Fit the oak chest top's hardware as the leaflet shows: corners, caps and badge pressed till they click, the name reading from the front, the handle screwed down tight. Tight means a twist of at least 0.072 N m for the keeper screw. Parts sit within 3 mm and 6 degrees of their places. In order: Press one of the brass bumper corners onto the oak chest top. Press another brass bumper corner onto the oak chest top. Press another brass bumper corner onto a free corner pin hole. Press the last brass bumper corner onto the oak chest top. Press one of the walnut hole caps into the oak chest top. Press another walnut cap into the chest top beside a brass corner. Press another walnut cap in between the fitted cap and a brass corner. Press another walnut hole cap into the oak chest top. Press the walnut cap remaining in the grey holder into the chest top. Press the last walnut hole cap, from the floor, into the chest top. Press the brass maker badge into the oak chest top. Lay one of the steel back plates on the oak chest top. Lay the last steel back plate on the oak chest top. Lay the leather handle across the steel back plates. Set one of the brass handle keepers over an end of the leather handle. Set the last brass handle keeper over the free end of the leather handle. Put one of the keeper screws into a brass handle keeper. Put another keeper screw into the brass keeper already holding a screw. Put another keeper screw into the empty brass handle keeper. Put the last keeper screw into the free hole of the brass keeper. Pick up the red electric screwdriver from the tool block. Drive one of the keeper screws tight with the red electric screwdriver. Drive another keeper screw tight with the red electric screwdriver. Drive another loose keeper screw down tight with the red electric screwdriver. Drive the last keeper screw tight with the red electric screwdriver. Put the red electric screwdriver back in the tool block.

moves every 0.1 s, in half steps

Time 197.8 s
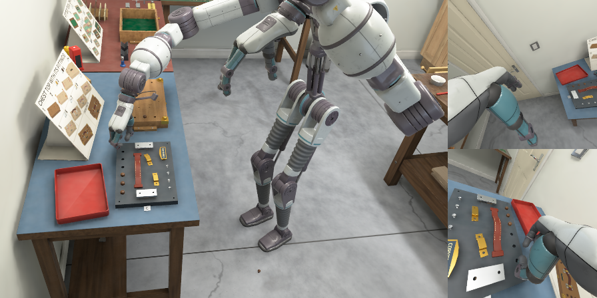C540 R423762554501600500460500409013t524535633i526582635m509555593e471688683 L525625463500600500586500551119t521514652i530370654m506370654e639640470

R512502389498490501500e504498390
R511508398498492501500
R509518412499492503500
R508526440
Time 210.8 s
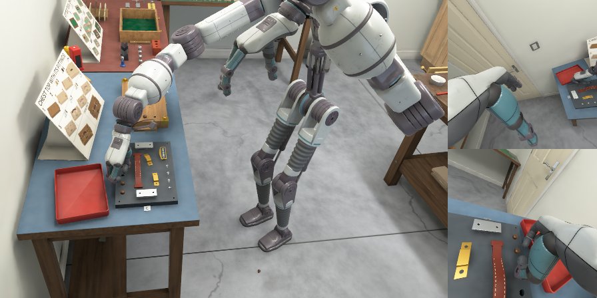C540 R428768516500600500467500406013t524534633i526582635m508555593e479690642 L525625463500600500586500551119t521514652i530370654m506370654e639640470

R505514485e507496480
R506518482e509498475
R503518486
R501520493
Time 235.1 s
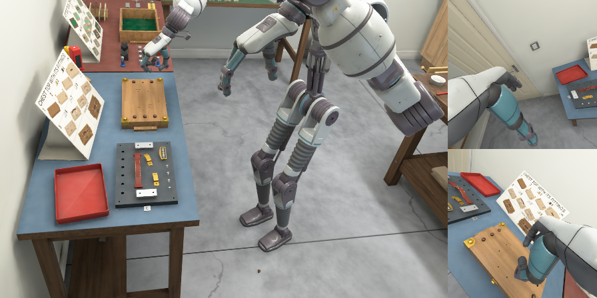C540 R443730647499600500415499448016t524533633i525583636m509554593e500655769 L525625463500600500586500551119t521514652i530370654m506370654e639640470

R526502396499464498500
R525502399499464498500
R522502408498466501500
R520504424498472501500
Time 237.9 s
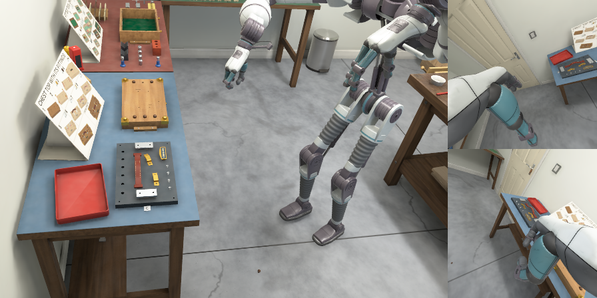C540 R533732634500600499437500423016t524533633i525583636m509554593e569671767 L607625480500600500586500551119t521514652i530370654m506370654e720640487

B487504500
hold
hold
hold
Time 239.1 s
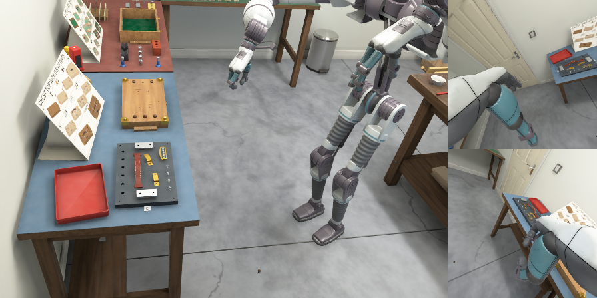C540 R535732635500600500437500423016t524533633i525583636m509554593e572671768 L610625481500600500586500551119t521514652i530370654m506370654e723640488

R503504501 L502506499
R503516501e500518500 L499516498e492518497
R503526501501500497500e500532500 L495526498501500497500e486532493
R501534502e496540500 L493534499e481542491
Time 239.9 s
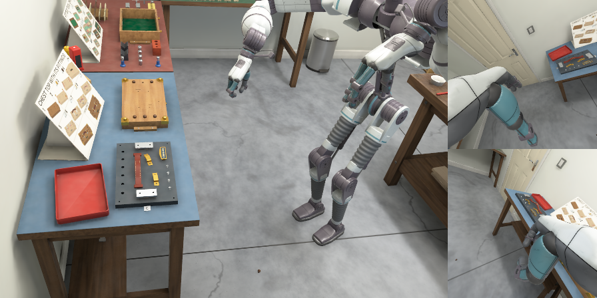C540 R536743635502600500437501423016t524533633i525583636m509554593e572685769 L609636480501600501586498551119t521514652i530370654m506370654e719655485

R500552500e497560499 L500550500e487560490
R500552500e497558499 L500550500e490558491
R499546498e496554500 L500544500e488556492
R498538501e496550500 L501538502e486552493
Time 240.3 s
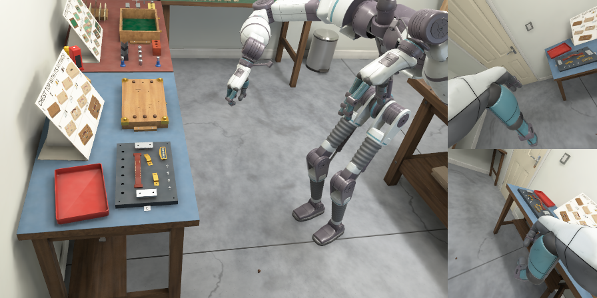C540 R537755635502600500437501423016t524533633i525583636m509554593e571697769 L609648480502600502586498551119t521514652i530370654m506370654e717667483

R498538501e496550502 L501538502e486552493
R500542500e498552501 L501542502e489554494
R500540500e497550499 L500540500e490550496
R500540500e498548501 L500540500498500501500e491548495
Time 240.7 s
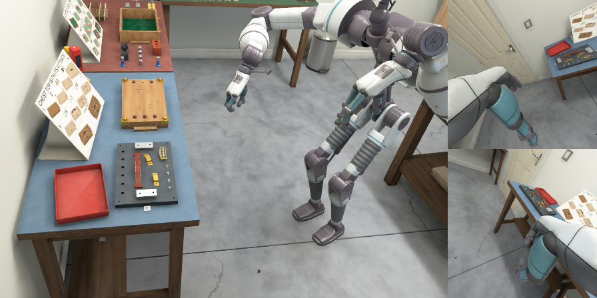C540 R537763635502600500437501422016t524533633i525583636m509554593e570708769 L609656481501600502586498551119t521514652i530370654m506370654e715678482

R500540500e498548501 L502540499e491550495
R500540500e498550501 L503538501e490550496
R497540499e500550500 L501540502e490548496
R499540498e500546500 L500542500e492546497
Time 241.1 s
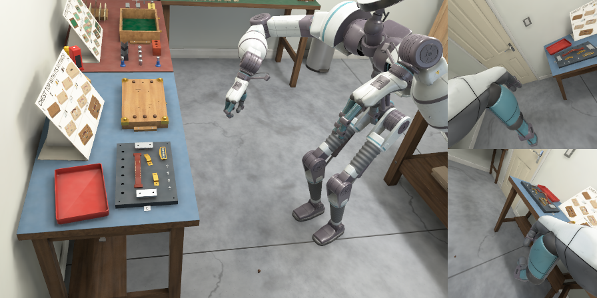C540 R536771635502600500437501422016t524533633i525583636m509554593e570718769 L610664481501600501586499551119t521514652i530370654m506370654e713689481

R499540498e500542500 L499540498e495542498
R500536500e500540500 L500534500e495538498
R500536500e501540502 L501536502e495538498
R498534501e500538500 L501534502e495538498
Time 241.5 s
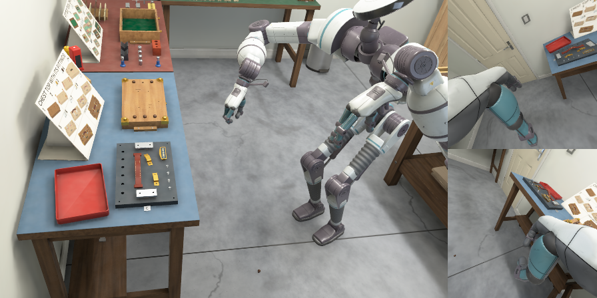C540 R536780635502600500437501422016t524533633i525583636m509554593e570727769 L609673481501600501586499551119t521514652i530370654m506370654e712698480

R498536501e501538502 L500536500e497538497
R500534500e501538502 L500534500e497538497
R500536500e501540502 L500536500e498538496
R500538500e500542500 L500538500e497540497
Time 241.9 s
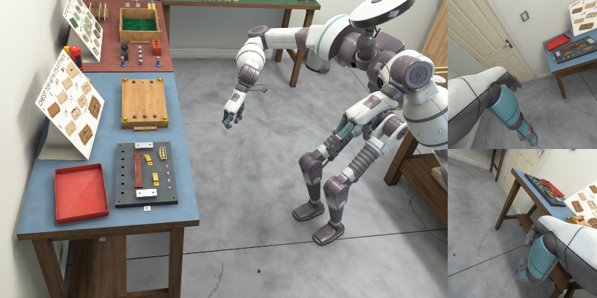C540 R536787635502600500437501422016t524533633i525583636m509554593e570735769 L610680481501600501586499551119t521514652i530370654m506370654e712706480

R500540500e500542500 L500540500e497544497
R500540500499500503500e500542500 L500540500e497542497
R500544500e501544502 L499542498e498544496
R500546500e500548500 L499546498e497548497
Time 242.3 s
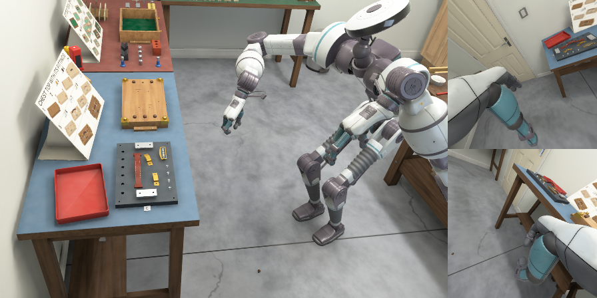C540 R536796635501600500437500422016t524533633i525583636m509554593e570744769 L610689481501600501586499551119t521514652i530370654m506370654e711715479

R500546500e499548498 L500546500e497548497
R500546500e499548498 L500546500e497548497
R500546500e499548498 L500544500e496548495
R500544500e497546499 L498542501e494546496
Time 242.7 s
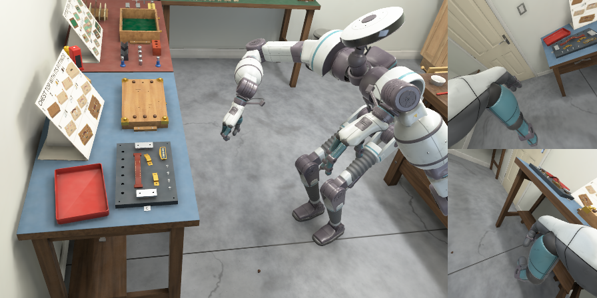C540 R536806635501600500437500422016t524533633i525583636m509554593e570754769 L610699481501600501586499551119t521514652i530370654m506370654e710725478

R500544500e497548499 L498544501e494548496
R498546501e497548499 L500546500500500500500e496550495
R500548500e497550499 L500550500e496552495
R499546498e497550499 L500548500e494552496
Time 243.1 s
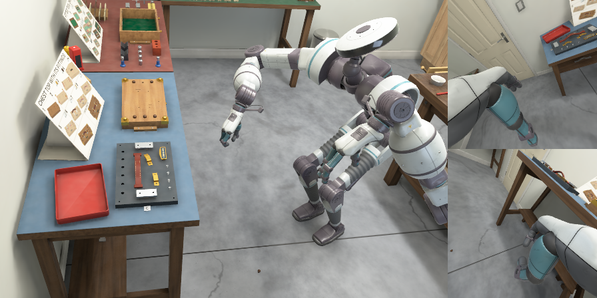C540 R536815635501600500437500422016t524533633i525583636m509554593e570764769 L609708481501600501586499551119t521514652i530370654m506370654e710736477

R499544498e497548499 L500542500e493548494
R500542500e497546499 L500540500e493546494
R500540500e496546500 L500540500e491546495
R500538500e496546500 L500540500e491546493
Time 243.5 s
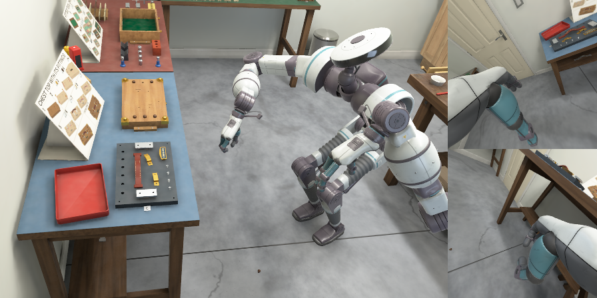C540 R536824635501600500437500422016t524533633i525583636m509554593e569774769 L609717481501600501586499551119t521514652i530370654m506370654e708746476

R500536500e496546500 L500536500e488546492
R498532501500502500500e494542500 L503530501500500500500e484544492
R500524500e496534500 L503522501e487534495
R500516500e500526500 L500516500e494522496
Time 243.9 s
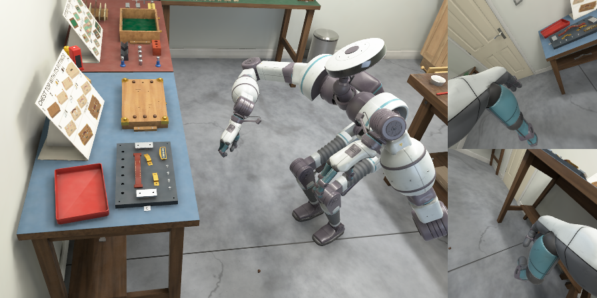C540 R536831635501600500436500423016t524533633i525583636m509554593e568783769 L610724481500600500586499551119t521514652i530370654m506370654e705755475

R500510500e502518499 L501510502e497512499
Re502512499 L503504501500500500500
hold
hold
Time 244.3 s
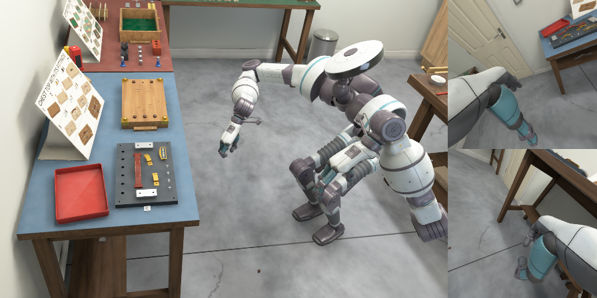C540 R536832635500600500436500423016t524533633i525583636m509554593e568785769 L610725481500600500586500551119t521514652i530370654m506370654e705756474

hold
R500506500e503510501 L498508501
R500518500e504526498 L497520499e497518497
R500534500e504546498 L497536497e493536494
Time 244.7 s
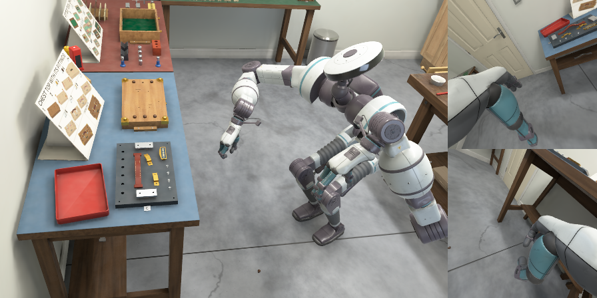C540 R536833635500600499436500423016t524533633i525583636m509554593e569788769 L610726481500600500586500551119t521514652i530370654m506370654e705758474

R498548501e504558498 L495548498e493548494
R498558501e506562498 L496556500e498552494
R500552500e504558498 L500552500e500548496
R503544501e499550498 L502544499e498544494
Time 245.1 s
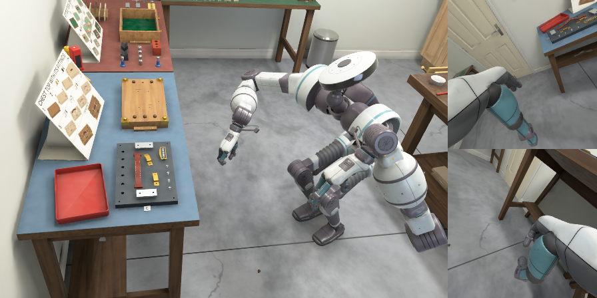C540 R536846635501600500436500423016t524533633i525583636m509554593e570800769 L609739481500600500586500551119t521514652i530370654m506370654e704768473

R500540500e497548499 L502542499e495542493
R500544500e497548499 L500542500e495542493
R500542500e497546499 L500542500e495542493
R500540500e497544499 L501540502e498540494
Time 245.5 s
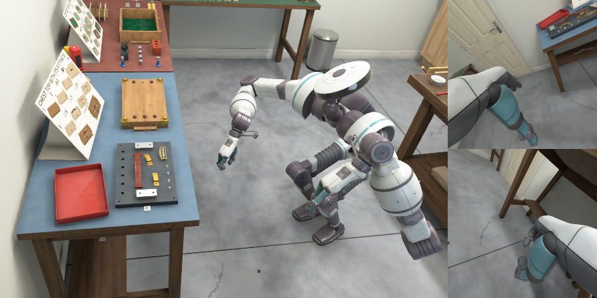C540 R536854635501600500437500423016t524533633i525583636m509554593e569810769 L609747481500600500586500551119t521514652i530370654m506370654e704777472

R500540500e500544500 L503540501e502538495
R498536501e502542499 L503534501e500532496
R500524500e500536500 L503524501e498524496
Re500522500
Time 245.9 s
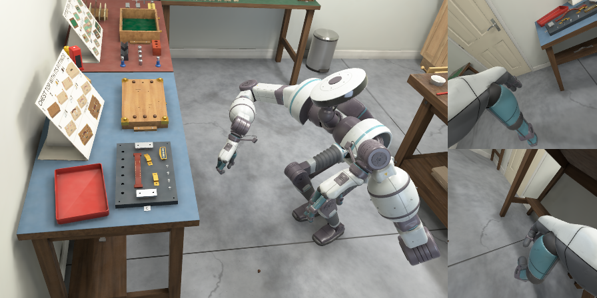C540 R536861635500600499437500423016t524533633i525583636m509554593e569819769 L610754481500600500586500551119t521514652i530370654m506370654e704784471

hold
hold
R500502500
hold
R502504499500498500500
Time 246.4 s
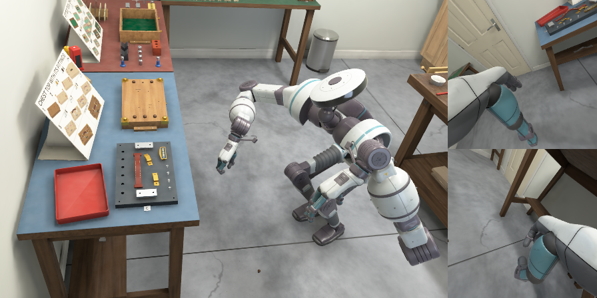C540 R536861635500600500437500423016t524533633i525583636m509554593e569820768 L610754481500600500586500551119t521514652i530370654m506370654e704785471

R507510491500494500500
R512520482500488500500
R519532468500478500500
R527542456500470500500
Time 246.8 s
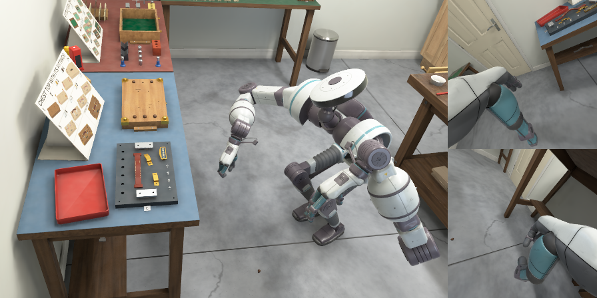C540 R538865631500600500444500417016t524533633i525583636m509554593e569824766 L610754481500600500586500551119t521514652i530370654m506370654e704785471

R530550448498464501500
R533552445498462501500
R533554445500462500500
R533554445500462500500
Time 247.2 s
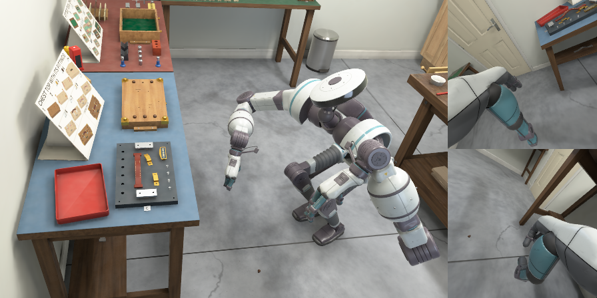C540 R545876620500600500468500405016t524533633i525583636m509554593e567834757 L610754481500600500586500551119t521514652i530370654m506370654e704785471

R533554445498462501500
R535554444498462501500
R536554446500462500500
R536554446499462498500
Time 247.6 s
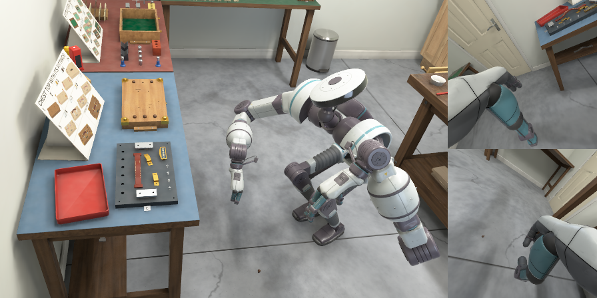C540 R553887608499600500496500400016t524533633i525583636m509554593e564844745 L610754481500600500586500551119t521514652i530370654m506370654e704785471

R536556446499464498500
R537556448500464500500
R539558449500462500500
R539560449499462498500
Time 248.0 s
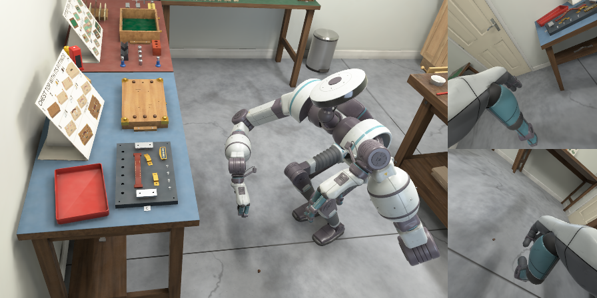C540 R560900597500600501524501403016t524533633i525583636m509554593e562852733 L610754481500600500586500551119t521514652i530370654m506370654e704785471

R541560448497462499500
R542562450498462501500
R545564451500462500500
R545564451500464500500
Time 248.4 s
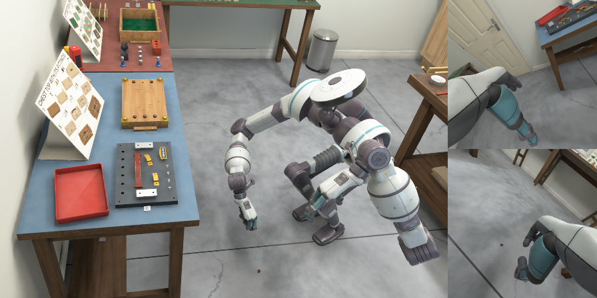C540 R568912588500600500547500412016t524533633i525583636m509554593e561858718 L610754481500600500586500551119t521514652i530370654m506370654e704785471

R545566451500464500500
R545566451500462500500
R547566452500462500500
R547566452500462500500
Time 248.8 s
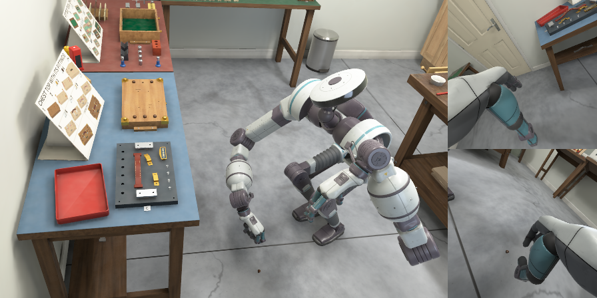C540 R579928576500600500572500431016t524533633i525583636m509554593e561864702 L610754481500600500586500551119t521514652i530370654m506370654e704785471

R547566452500464500500
R545564453500464500500
R544562455500466500500
R538554460500468500500
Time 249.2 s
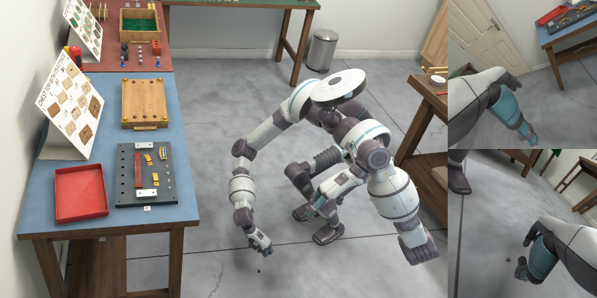C540 R589942567500600500588500452016t524533633i525583636m509554593e564868684 L610754481500600500586500551119t521514652i530370654m506370654e704785471

R527540471498476501500
R516524482498486501500
R510510492
R503502497
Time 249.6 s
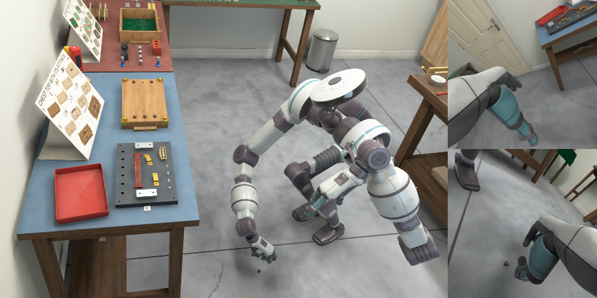C540 R593948562500600500593500463016t524533633i525583636m509554593e566870675 L610754481500600500586500551119t521514652i530370654m506370654e704785471

hold
hold
R500514500
R500528500
